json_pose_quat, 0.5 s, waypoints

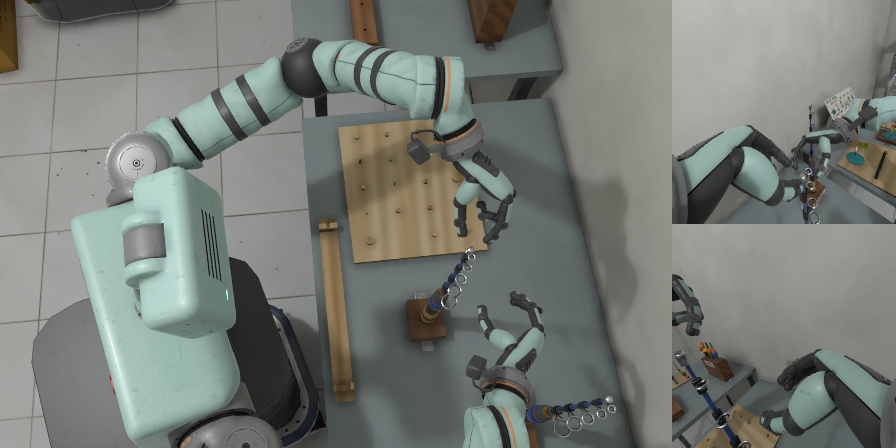R 516 -174 410, 4 86 -50, 100 -5 -1, 38, tips 13 14 104, 18 64 105, 4 65 105. L 498 -85 512, -35 -50 -79, -78 62 -5, 10, tips 13 -23 104, 13 -56 106, 5 -36 61. Base. Camera 225 -274 1305, 12 32 -94, 93 -37 0
{"right": {"position": [0.516, -0.174, 0.410], "rotation": [0.345, -0.629, -0.596, -0.360], "gripper": 0.038, "thumb": [0.013, 0.014, 0.104], "index": [0.018, 0.064, 0.105], "middle": [0.004, 0.065, 0.105]}, "left": {"position": [0.498, -0.085, 0.512], "rotation": [0.282, 0.404, -0.855, 0.160], "gripper": 0.010, "thumb": [0.013, -0.023, 0.104], "index": [0.013, -0.056, 0.106], "middle": [0.005, -0.036, 0.061]}, "base": [0.000, 0.000, 0.000]}

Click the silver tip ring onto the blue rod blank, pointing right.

{"right": {"index": [0.018, 0.064, 0.106], "middle": [0.004, 0.065, 0.106]}, "left": {"position": [0.498, -0.084, 0.514], "gripper": 0.018, "thumb": [0.057, -0.058, 0.085], "index": [0.015, -0.108, 0.092], "middle": [0.001, -0.081, 0.106]}}
